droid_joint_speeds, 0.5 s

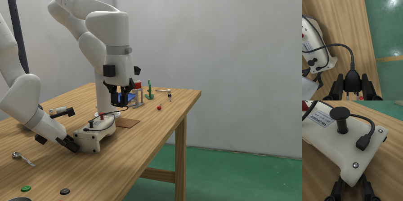R joints 47 16 3 139 133 24 -156, 346 45 31, 18 68 -71, 97 -25 0, 29. L joints -67 -33 75 125 37 68 102, 472 181 210, 2 -3 -100, 94 35 0, 34. Camera 1381 -298 502, -80 53 -28, 56 83 -2

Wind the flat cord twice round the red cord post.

[0.00, 0.00, 0.00, 0.00, 0.00, 0.00, 0.00, 1.00, -0.17, 0.00, 0.18, -0.06, 0.00, -0.03, 0.11, 1.00]
